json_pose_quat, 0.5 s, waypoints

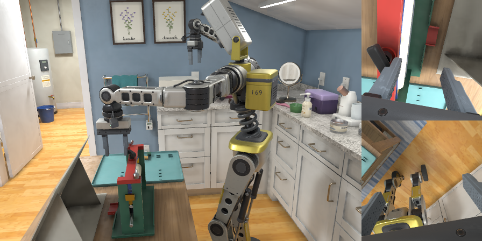R 380 -238 482, 0 0 -100, 0 -100 0, 110. L 299 596 240, -1 0 -100, 87 49 -1, 56. Base. Camera -360 1331 635, 45 -84 -28, -88 -47 -2
{"right": {"position": [0.380, -0.238, 0.482], "rotation": [0.000, 1.000, 0.000, 0.000], "gripper": 0.110}, "left": {"position": [0.299, 0.596, 0.240], "rotation": [0.003, -0.504, -0.863, 0.001], "gripper": 0.056}, "base": [0.000, 0.000, 0.000]}

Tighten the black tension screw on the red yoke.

{"left": {"position": [0.282, 0.566, 0.240], "rotation": [0.000, -0.475, -0.880, 0.001]}}
